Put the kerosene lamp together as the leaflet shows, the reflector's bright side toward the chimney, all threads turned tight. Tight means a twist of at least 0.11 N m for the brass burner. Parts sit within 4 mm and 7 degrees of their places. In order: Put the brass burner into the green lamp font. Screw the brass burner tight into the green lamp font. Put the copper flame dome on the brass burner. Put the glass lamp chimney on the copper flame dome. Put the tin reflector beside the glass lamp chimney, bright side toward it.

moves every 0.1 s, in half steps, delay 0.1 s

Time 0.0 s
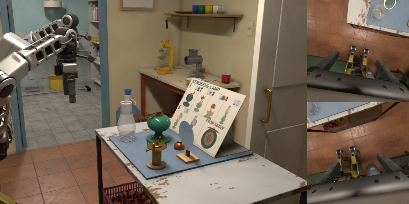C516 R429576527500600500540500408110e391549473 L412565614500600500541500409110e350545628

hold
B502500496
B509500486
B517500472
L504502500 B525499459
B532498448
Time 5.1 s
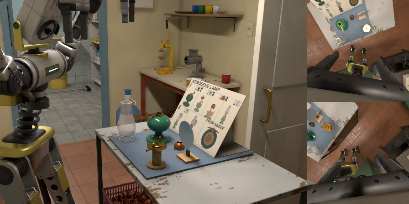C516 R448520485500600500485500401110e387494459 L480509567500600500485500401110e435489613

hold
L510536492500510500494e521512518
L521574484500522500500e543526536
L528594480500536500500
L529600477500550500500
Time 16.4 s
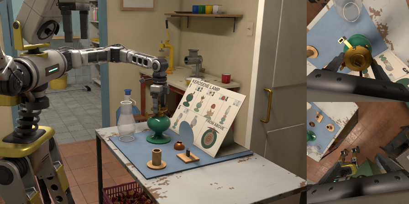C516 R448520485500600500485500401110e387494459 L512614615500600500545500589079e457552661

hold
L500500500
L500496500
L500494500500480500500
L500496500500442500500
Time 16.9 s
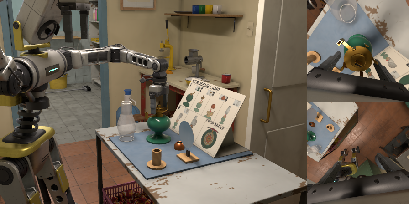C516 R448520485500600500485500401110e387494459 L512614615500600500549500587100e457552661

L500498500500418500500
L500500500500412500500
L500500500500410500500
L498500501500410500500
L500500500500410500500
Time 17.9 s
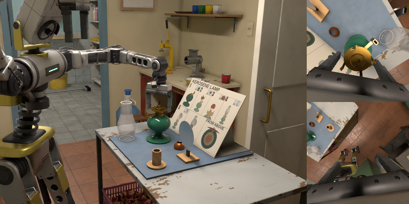C516 R448520485500600500485500401110e387494459 L512613615500600500410500543100e456554661

L500500500498410501500
L500502500498410501500
L500502500501410502500
L500500500501412502500
L500498500500412500500
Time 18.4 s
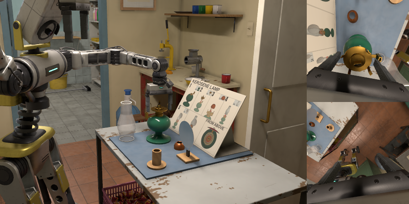C516 R448520485500600500485500401110e387494459 L512613614500600500409500459100e457555661

L501500502500410500500
L500500500500410500500
L500500500500410500500
L500500500500410500500
L500500500500410500500
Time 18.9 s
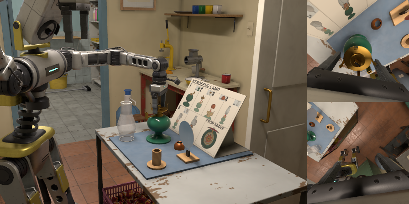C516 R448520485500600500485500401110e387494459 L512613615500600500472500404100e456556661

L500500500500412500500
L500500500500412500500
L500500500500410500500
L500500500500410500500
L500500500500410500500
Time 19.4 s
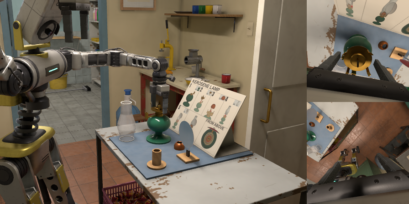C516 R448520485500600500485500401110e387494459 L512613615500600500547500412100e456558661

L500500500500410500500
L500502500500412500500
L500500500500412500500
L500500500500410500500
L500500500500410500500
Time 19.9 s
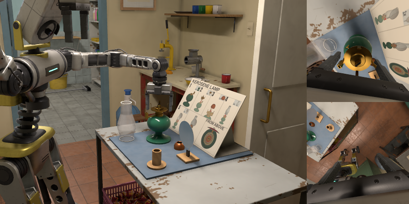C516 R448520485500600500485500401110e387494459 L512613615500600500599500487100e456559661

L500500500500410500500
L500500500500414500500
L500500500500438500500
L500500500500464500468
L499500498500484500500
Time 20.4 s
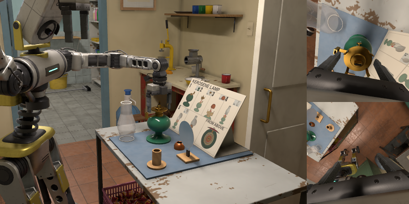C516 R448520485500600500485500401110e387494459 L512613615500600500583500556094e456560661

hold
L499502498
L499504498
L499508498
L499510498
L499510498500500500500
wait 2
L499510498500518500500
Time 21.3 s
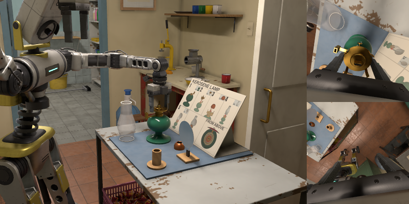C516 R448520485500600500485500401110e387494459 L512613615500600500580500559078e456561661

L499508498500554500500
L499510498500582500500
L499510498500590500500
L499510498500590500500
L499510498500592500500
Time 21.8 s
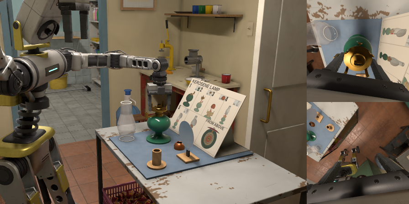C516 R448520485500600500485500401110e387494459 L512613615500600500599500511078e456561660

L499508498500592500500
L499508498500592500500
L499510498500592500500
L499510498500592500500
L499508498500592500500
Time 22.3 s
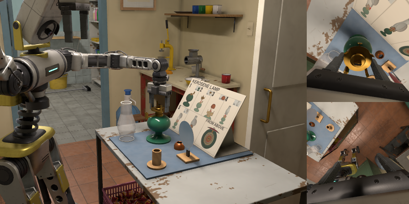C516 R448520485500600500485500401110e387494459 L512613615500600500573500432078e456561660

L499508498498592501500
L499508498498590501500
L499508498500590500500
L499508498500592500500
L499508498498592501500
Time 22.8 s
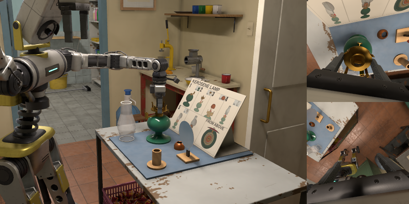C516 R448520485500600500485500401110e387494459 L512614615500600500496500400078e456562660

L499508498498592501500
L499510498500592500500
L499510498500592500500
L499508498500592500500
L499508498500592500500
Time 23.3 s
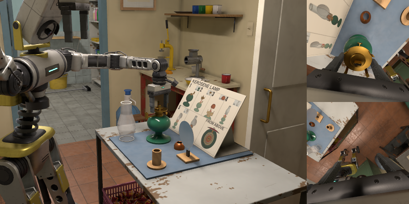C516 R448520485500600500485500401110e387494459 L512614615501600500421500438078e456562661

L500510500500590500500
L500510500500590500500
L500508500500592500500
L500508500500592500500
L499508498500592500500
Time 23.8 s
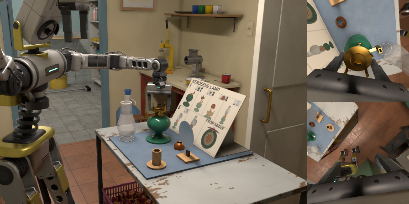C516 R448520485500600500485500401110e387494459 L512614615500600499402500519078e456562661

L500508500500592500500
L500508500500592500500
L500508500502590499500
L500508500500572500500
L500506500500546500522
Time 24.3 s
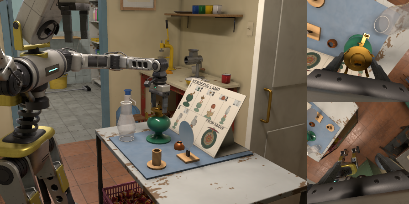C516 R448520485500600500485500401110e387494459 L512614615500600500451500587078e456563660

L500506500500524500500
hold
L500498500
L500496500
L500496500500476500500
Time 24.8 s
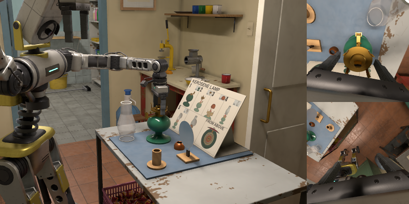C516 R448520485500600500485500401110e387494459 L512614615500600500471500596100e456563661

L500498500500438500500
L500500500500416500500
L500500500500410500500
L500502500500408500500
L500502500500408500500
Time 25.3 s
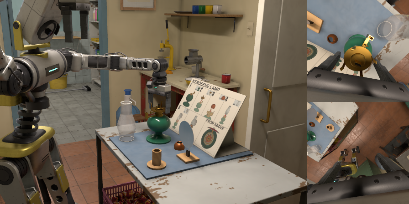C516 R448520485500600500485500401110e387494459 L512614615500600500424500565100e456564660

L500500500500410500500
L500500500500410500500
L499500498500408500500
L500500500498408501500
L500500500498408501500
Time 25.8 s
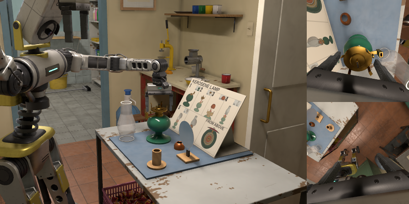C516 R448520485500600500485500401110e387494459 L512614615501600500402501482100e456566660

L500500500500408500500
L500500500501410502500
L500500500501410502500
L500500500500408500500
L500500500500408500500
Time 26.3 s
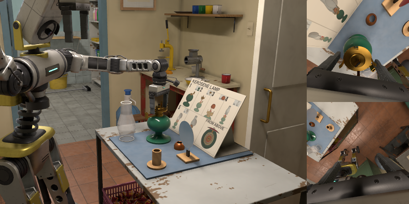C516 R448520485500600500485500401110e387494459 L512614615500600500451500413100e456567659

L500500500500412500500
L500500500500434500500
L500500500500460500468
L500500500500482500500
hold
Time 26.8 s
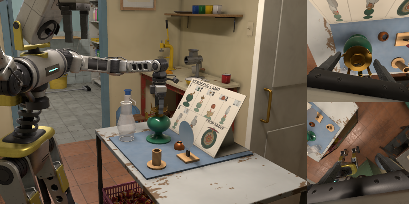C516 R448520485500600500485500401110e387494459 L512614615500600500517500401083e456569659

L500502500
L500506500
L500510500
L500512500
hold
hold
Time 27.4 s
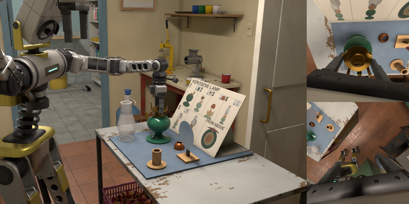C516 R448520485500600500485500401110e387494459 L512614615500600500519500402079e456569659

hold
L500512500500514500500
L500512500500550500500
L500512500500582500500
L500512500500594500500
L499512498500594500500
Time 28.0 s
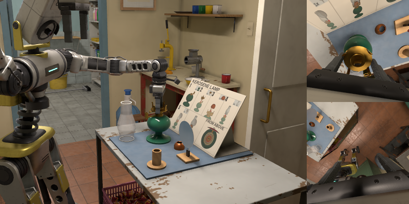C516 R448520485500600500485500401110e387494459 L512614615501600500476500403079e456569659

L499512498501594502500
L499512498501596502500
L500510500501596502500
L500510500500594500500
L499510498500594500500
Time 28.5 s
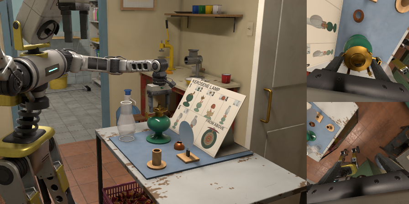C516 R448520485500600500485500401110e387494459 L512614615500600500409500458079e456568659

L499510498500594500500
L499510498500594500500
L499512498500596500500
L499510498500596500500
L499510498500594500500
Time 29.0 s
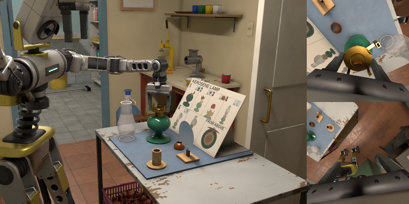C516 R448520485500600500485500401110e387494459 L512614615500600500410500544079e456568660

L499512498500594500500
L499512498500590500500
L499512498500574500500
L499510498500558500500
L499510498500554500500
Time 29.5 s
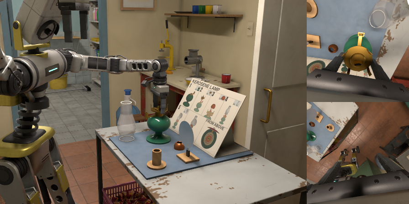C516 R448520485500600500485500401110e387494459 L512614615500600500467500594079e456567660

L499512498500546500500
L499512498500528500500
L498510501
hold
hold
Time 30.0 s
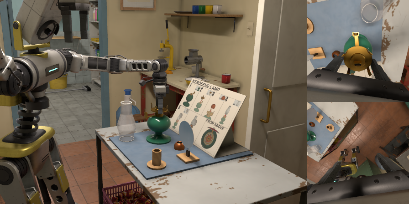C516 R448520485500600500485500401110e387494459 L512614614501600500491500600079e456567660

L500500500500500500521
hold
hold
L501500502
L501494502500502500500
R500500500 L498478501501504502500
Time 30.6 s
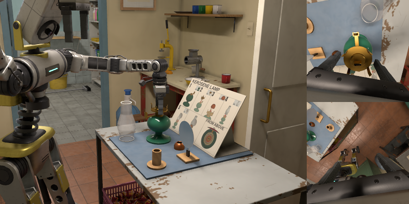C516 R448520485500600500485500401110e387494459 L512614614501600500490500600100e456567660

L498456501
L504434495500500500500
L518428483500494500500
L543442458500486500500
L563466437500478500472
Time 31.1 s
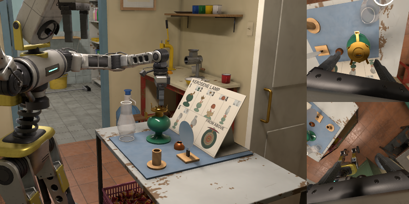C516 R448520485500600500485500401110e387494459 L514601613500600500490500600100e459563657

L576498423500472500500
L578528422500468500500
L559562433500468500500
L536590450502466499500
L522614469501464497500
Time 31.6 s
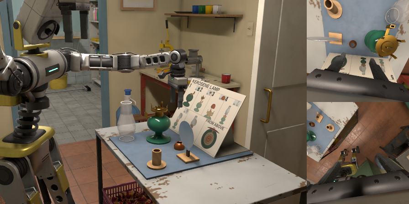C516 R448520485500600500485500401110e387494459 L531601596499600499467500595072e472561631

L511624483501464497500e497550474
L504620491499468498500e495546482
L503602496499476498500
L502574499
L500546500
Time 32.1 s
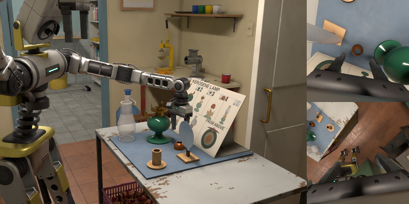C516 R448520485500600500485500401110e387494459 L535634589500600500438500579072e471573622

L501522502
L500508500500500500500
hold
hold
L500514500
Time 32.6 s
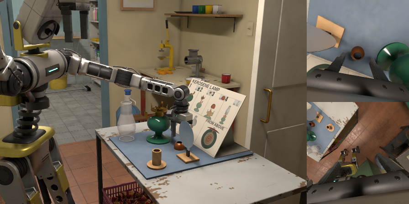C516 R448520485500600500485500401110e387494459 L535640589500600500437500578072e471576620

L502528499
L501536497
L500538500
L500532500
L500522500
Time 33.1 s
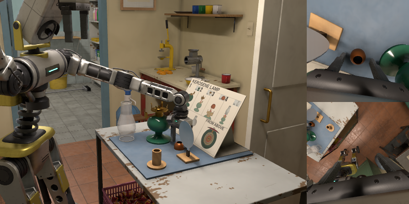C516 R448520485500600500485500401110e387494459 L535646589500600500437500578072e470578617

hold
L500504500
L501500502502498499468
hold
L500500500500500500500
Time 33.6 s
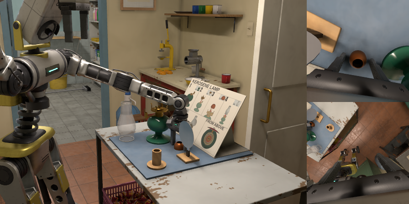C516 R448520485500600500485500401110e387494459 L535650589500600500437500578072e470580615

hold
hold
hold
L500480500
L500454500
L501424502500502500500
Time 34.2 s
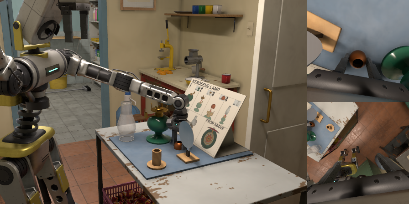C516 R448520485500600500485500401110e387494459 L535649589500600500437500578049e470579616

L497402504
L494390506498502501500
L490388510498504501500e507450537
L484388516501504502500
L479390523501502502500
